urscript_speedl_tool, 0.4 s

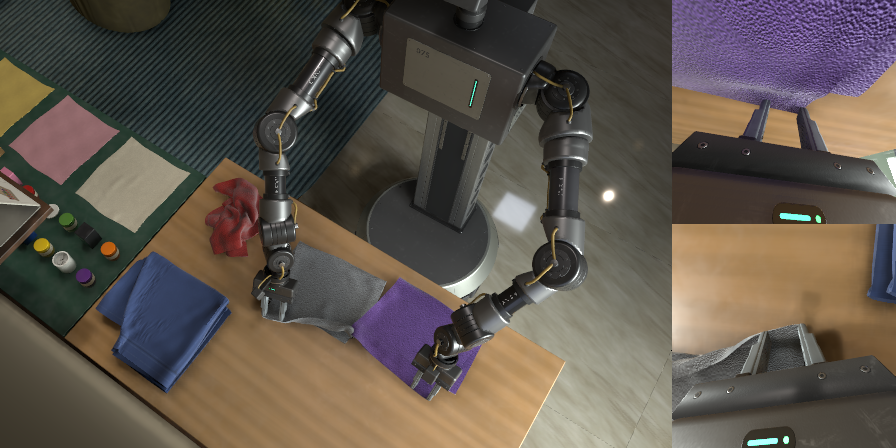R -214 1664 581, -14 88 -45, -95 0 30, 38. L 179 1664 373, -29 88 -37, 78 0 -62, 39. Base. Camera 2482, -2 89 46, 100 3 0

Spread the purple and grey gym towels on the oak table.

speedl(in_tool([0.000, 0.000, 0.000, 0.01, -0.01, 0.00]), a=5) # right
rq_move(182) # right
speedl(in_tool([0.000, 0.001, 0.002, 0.00, -0.01, 0.00]), a=5) # left
rq_move(181) # left
set_base([0.000, 0.000, 0.000])
